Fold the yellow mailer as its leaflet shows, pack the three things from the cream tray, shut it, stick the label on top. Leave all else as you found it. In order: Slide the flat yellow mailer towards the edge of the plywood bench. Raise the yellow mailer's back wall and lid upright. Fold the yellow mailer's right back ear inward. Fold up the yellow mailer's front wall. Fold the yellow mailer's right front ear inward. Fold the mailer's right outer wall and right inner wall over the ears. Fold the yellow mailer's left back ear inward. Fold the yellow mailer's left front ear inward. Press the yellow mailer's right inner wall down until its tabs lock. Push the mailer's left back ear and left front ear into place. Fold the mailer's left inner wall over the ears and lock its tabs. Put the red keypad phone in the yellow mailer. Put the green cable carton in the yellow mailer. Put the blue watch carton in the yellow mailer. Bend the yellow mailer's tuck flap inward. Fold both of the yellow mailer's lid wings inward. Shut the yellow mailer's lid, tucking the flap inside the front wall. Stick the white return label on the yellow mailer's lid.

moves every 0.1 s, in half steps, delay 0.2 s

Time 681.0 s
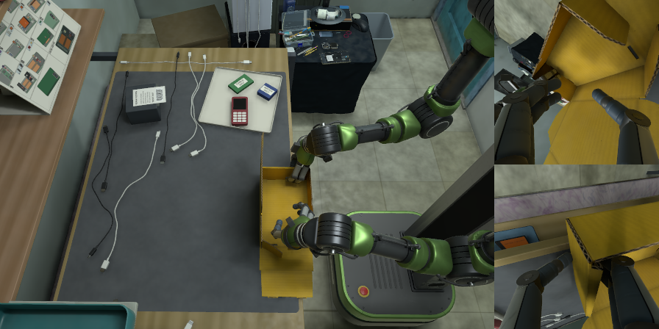C559 R536766393468592476500474403009t500486645i512513646m488512647e635721417 L529744348492574567418533453046t500532646i512469647m488470647e631720310

R500500502499500496500 L502492512497492496500
R500500502499500496500t500501499 L500494514497492496500
R500500500499500494500t500502499i500499499m500495498 L500494512497490494500
L500492514499488492500
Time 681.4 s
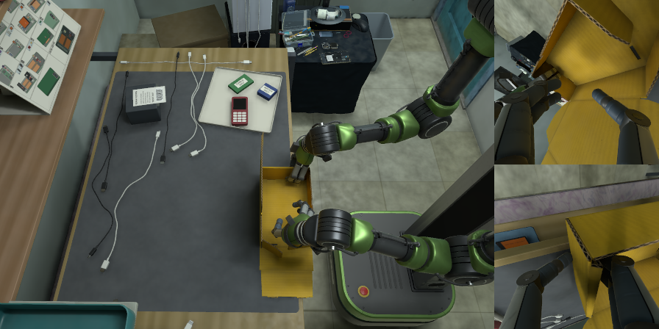C559 R535766393470592476500474403009t500486645i512513646m488512647e634721417 L529743349491575566421535450046t500532646i512469647m488470647e630720310

R500500500499500496500i500499500 L500490526496482488500
L500490540495474483500
Ri500499500 L499488549492466477500
L498490553492464475500
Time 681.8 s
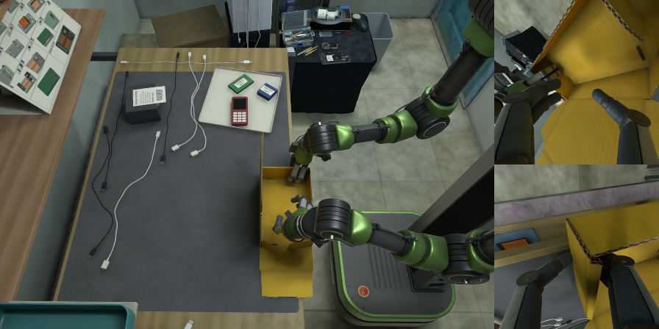C559 R535766393472593475499474403008t500486644i512512646m488512647e632720417 L529742352489576564427538443046t500532646i512469647m488470647e629720310

L496494553492464475500
L494500554492464475500
L494506552492464473500
Rt500502500 L491512550492464473500
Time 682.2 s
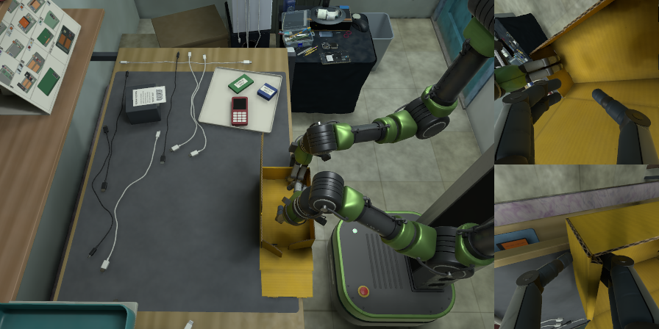C559 R535766393472593475499474403008t500486644i512512646m488512647e632720417 L528741361488581558447544428046t500532646i512469647m488469647e622719314

L489516550490464473500
Rm500495498 L489516548490464475500
Rt500503499 L489516550492464475500
L489516548492464475500
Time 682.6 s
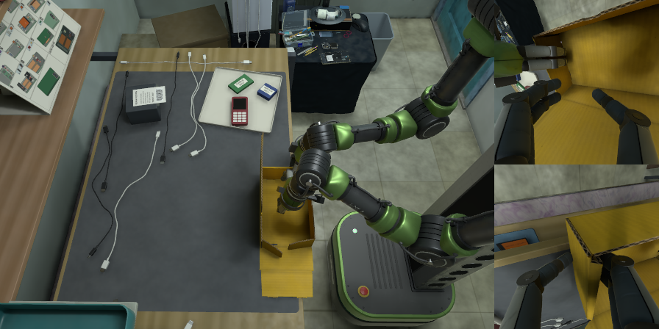C559 R535766393472593475499474403008t500487645i512512646m488512647e632720417 L526744370489585551471547416046t500532646i512469647m488469647e613716320

Rm500494498 L489518548495472481500
Rt500502499 L491520546496484488500
R502500500 L494526541499492494500
L497530535500498498500
